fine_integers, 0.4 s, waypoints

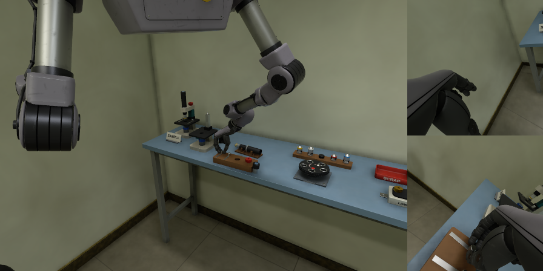R 227 -342 44, 0 0 -100, 93 37 0, 8, tips 15 36 123, 22 60 125, 5 58 124, -11 40 66, -27 38 59. L 331 301 256, 0 -1 -100, -99 14 -1, 96, tips 15 12 123, 26 -105 124, 5 -106 125, -16 -106 122, -40 -102 103. Base. Camera -614 328 561, 77 -52 -37, -57 -82 -4
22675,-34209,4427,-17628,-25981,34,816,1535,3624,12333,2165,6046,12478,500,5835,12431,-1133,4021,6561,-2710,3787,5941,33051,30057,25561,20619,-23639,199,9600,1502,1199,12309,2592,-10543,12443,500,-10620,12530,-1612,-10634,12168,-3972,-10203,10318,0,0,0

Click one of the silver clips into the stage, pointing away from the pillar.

22672,-34215,4431,-17629,-25979,35,27,1772,5926,11333,2059,4715,11939,500,4765,11898,-1136,4114,6284,-2709,3771,5648,33051,30059,25565,20620,-23640,199,9600,1500,1194,12310,2592,-10540,12445,500,-10616,12531,-1612,-10633,12168,-3972,-10201,10319,0,-1,0
